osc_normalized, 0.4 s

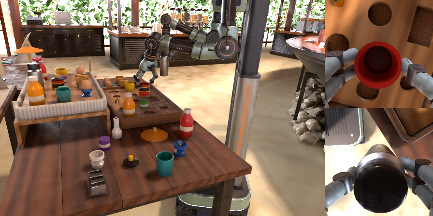R 377 -183 982, -1 15 -99, 100 0 -1, 47, tips 0 -32 145, 12 32 146, -12 32 146. L 419 224 917, 24 -25 -94, -74 -68 -1, 50, tips 0 34 145, 12 -33 147, -12 -33 147. Base. Camera 161 1375 1259, 13 -92 -37, -99 -15 3

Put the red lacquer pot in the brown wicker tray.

[0.002, -0.002, -0.001, 0.000, 0.000, 0.000, 0.49, 0.000, 0.000, 0.000, 0.000, 0.000, 0.000, 0.000, 0.000, 0.000, 0.334, -0.373, -0.168, -0.005, 0.005, -0.274, 0.45, 0.000, 0.000, 0.000, 0.000, 0.000, 0.000, 0.000, 0.000, 0.000, 0.000, 0.000, 0.000]
